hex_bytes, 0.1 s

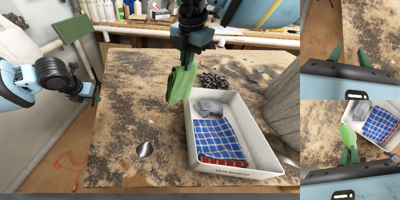R 123 204 353, 14 98 11, 60 1 -80, 8. L -263 372 355, 4 91 41, 100 0 -8, 50. Base. Head 0 47. Camera 483, 0 73 68, 100 0 0

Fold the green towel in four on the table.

86D85D8067D57EE89AF2D8008008008008008008C1800800800800800
